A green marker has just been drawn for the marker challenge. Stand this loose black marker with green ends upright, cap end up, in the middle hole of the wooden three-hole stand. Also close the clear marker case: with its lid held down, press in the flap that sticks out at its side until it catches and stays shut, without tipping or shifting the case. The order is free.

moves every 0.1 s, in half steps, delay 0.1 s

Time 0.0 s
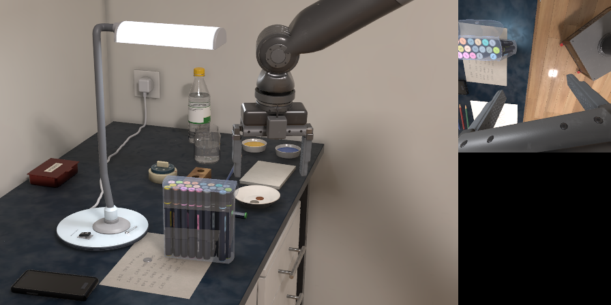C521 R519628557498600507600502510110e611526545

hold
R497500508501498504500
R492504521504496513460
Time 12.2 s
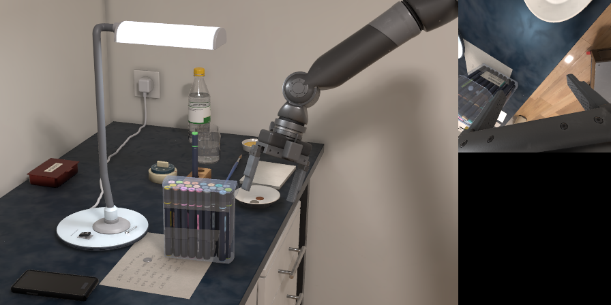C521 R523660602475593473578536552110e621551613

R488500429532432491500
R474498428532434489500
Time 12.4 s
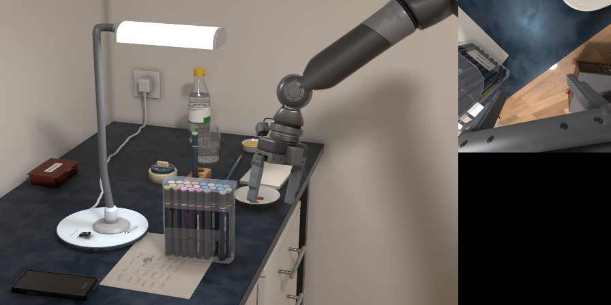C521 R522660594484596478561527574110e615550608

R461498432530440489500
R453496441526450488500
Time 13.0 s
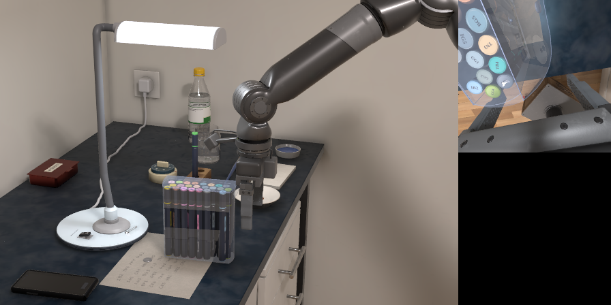C521 R511659578500600500520500598110e598553595

hold
hold
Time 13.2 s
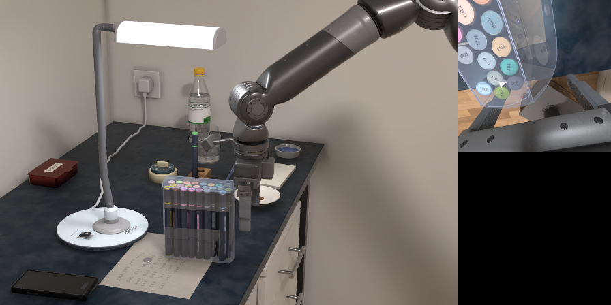C521 R511659578500600500519500598110e598553595

R486502502
R469502505
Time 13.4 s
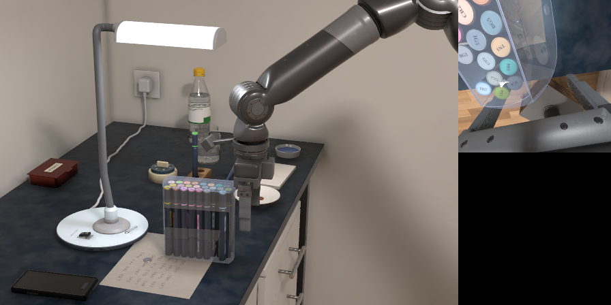C521 R510659578500600500519500598110e597553595

R446502509
R429502512
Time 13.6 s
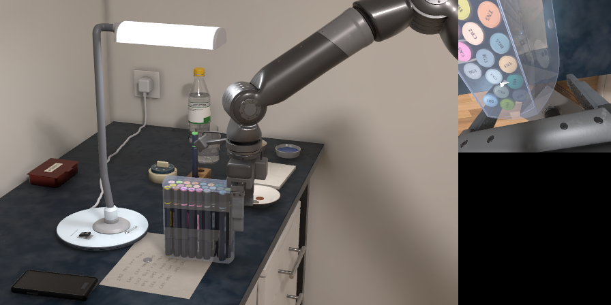C521 R505659579500600500519500598110e593557594

R422504505
R425502497
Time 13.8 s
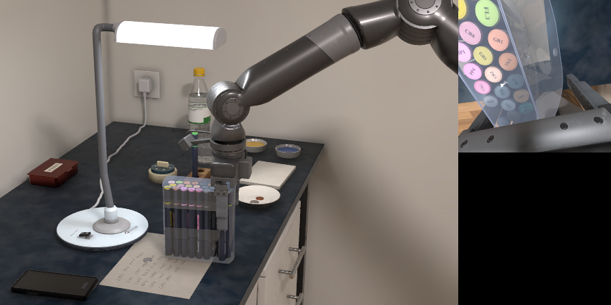C521 R496660580501600500520500598110e588563593

R441504492
R459504493
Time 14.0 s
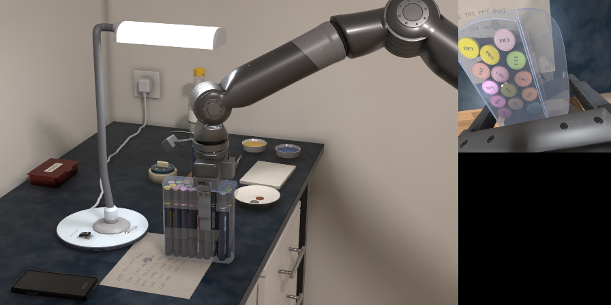C521 R489660579501600500520500598110e583567591

R476504496
R488506498
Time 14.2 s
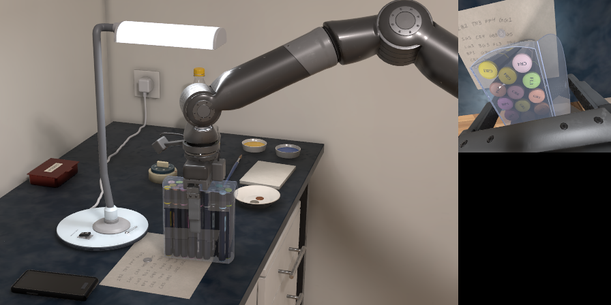C521 R486660579501600500520500598110e581570589

R496508499
R500508500500500502460
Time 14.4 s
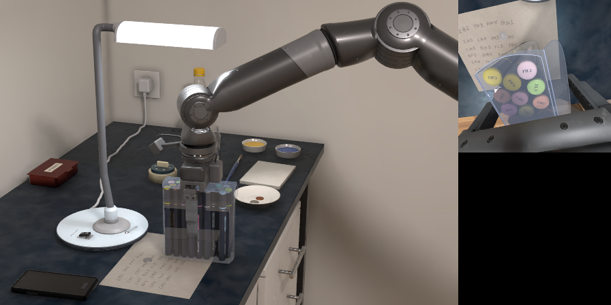C521 R486661578501600500520500598110e580570589

R500508500500500502460
R500506500500500500460
